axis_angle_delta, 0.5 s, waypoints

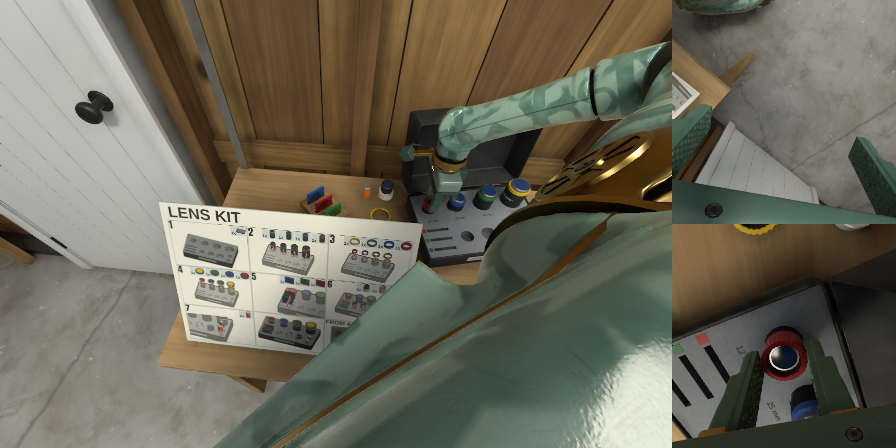R 285 -532 878, 0 -1 -100, 73 -68 0, 35. L 362 268 1127, 0 1 -100, 30 95 1, 110. Base. Head -42 55. Camera 94 -48 1444, 43 -38 -82, -67 -74 0

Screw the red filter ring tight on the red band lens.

right position: 0.1 0.1 0.0; rotation: 0.06 0.02 1.00 10.3; gripper: 4.2
left position: 0.1 -0.1 0.0; rotation: 0.57 0.55 0.61 0.3
head: 0.1 -0.1
